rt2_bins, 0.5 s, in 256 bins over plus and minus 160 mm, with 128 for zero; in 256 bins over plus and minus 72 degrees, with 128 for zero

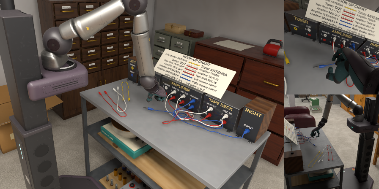R 498 -167 87, 9 35 -93, 99 -12 6, 13, tips 17 27 106, 18 67 108, 7 43 74, -10 40 66, -22 39 59. Base. Camera -349 -902 697, 64 62 -46, 72 -69 6

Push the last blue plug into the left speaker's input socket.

0 148 128 118 121 132 164 222 128 128 128 128 128 128 128 128 128 128 128 128 128 128 128 128 128 128
